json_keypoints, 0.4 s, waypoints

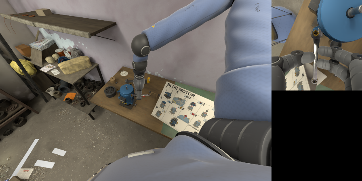R 518 -192 174, 1 1 -100, 95 -32 0, 3, tips 0 -15 159, 15 11 161, -15 11 161. Base. Head -20 49. Camera 129 -32 711, 62 -22 -76, -34 -94 0
{"arm": {"points": [517.5, -192.3, 294.1, 507.2, -187.8, 174.0, 529.4, -195.3, 174.1], "thumb": [0.0, -14.9, 159.0], "index": [15.2, 11.1, 160.5], "middle": [-15.2, 10.8, 160.5]}, "base": [0.0, 0.0, 0.000], "head": [-0.345, 0.855]}

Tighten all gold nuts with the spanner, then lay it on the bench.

{"arm": {"points": [515.2, -191.6, 294.8, 506.6, -187.1, 174.8, 525.2, -194.4, 174.9], "thumb": [0.0, -11.2, 157.1], "index": [15.2, 8.2, 159.1], "middle": [-15.2, 7.7, 158.4]}, "base": [0.3, -0.2, 0.000], "head": [-0.343, 0.853]}
